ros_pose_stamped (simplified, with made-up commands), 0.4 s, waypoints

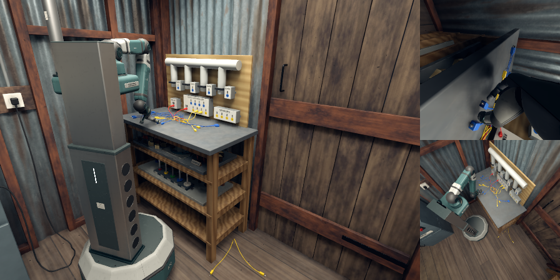R 481 15 864, 61 -51 -60, 56 82 -14, 17, tips 15 25 124, 15 70 125, 7 43 75. Base. Camera -915 -795 1325, 90 26 -35, 29 -96 1
pose: {position: {x: 0.4808, y: 0.0147, z: 0.8645}, orientation: {x: 0.233, y: 0.865, z: -0.189, w: 0.403}}
gripper: {position: 0.0167}
thumb: {thumb_x: 0.0154, thumb_y: 0.0247, thumb_z: 0.1243}
index: {index_x: 0.0149, index_y: 0.0696, index_z: 0.1252}
middle: {middle_x: 0.0066, middle_y: 0.0432, middle_z: 0.0746}
base: {forward: 0.0000, left: 0.0000, turn_left: 0.000}

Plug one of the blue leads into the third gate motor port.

pose: {position: {x: 0.4808, y: 0.0145, z: 0.8642}, orientation: {x: 0.232, y: 0.865, z: -0.189, w: 0.402}}
gripper: {position: 0.0077}
thumb: {thumb_x: 0.0145, thumb_y: 0.0310, thumb_z: 0.1243}
index: {index_x: 0.0150, index_y: 0.0629, index_z: 0.1252}
middle: {middle_x: 0.0066, middle_y: 0.0432, middle_z: 0.0748}
base: {forward: 0.0003, left: 0.0000, turn_left: 0.000}
